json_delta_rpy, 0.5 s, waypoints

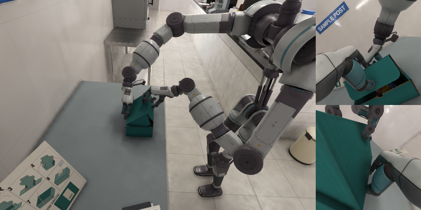R 748 -3 845, 14 20 -97, 1 98 20, 23, tips 21 28 153, 22 88 154, 9 54 92. L 610 5 943, 44 -1 -90, -90 3 -44, 27, tips 21 -26 153, 22 -92 155, 9 -55 89. Base. Camera 637 792 1575, -8 -77 -63, -100 4 8

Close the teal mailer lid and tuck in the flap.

{"right": {"position": {"x": 0.0, "y": 0.1, "z": -0.5}, "rotation": {"roll": 0.0, "pitch": -0.1, "yaw": 0.0}, "thumb": {"thumb_x": 1.5, "thumb_y": 1.0, "thumb_z": 0.0}, "index": {"index_x": 0.0, "index_y": 0.0, "index_z": 1.0}, "middle": {"middle_x": -0.1, "middle_y": 0.0, "middle_z": 0.2}}, "left": {"position": {"x": 12.6, "y": 0.0, "z": -17.5}, "rotation": {"roll": -0.1, "pitch": -0.1, "yaw": -0.4}, "grip": 0.08, "thumb": {"thumb_x": 1.0, "thumb_y": -4.9, "thumb_z": -1.0}, "index": {"index_x": 1.0, "index_y": 5.9, "index_z": -1.1}, "middle": {"middle_x": 0.0, "middle_y": 0.0, "middle_z": 0.3}}, "base": {"forward": -0.1, "left": 0.0, "turn_left": 0.0}}
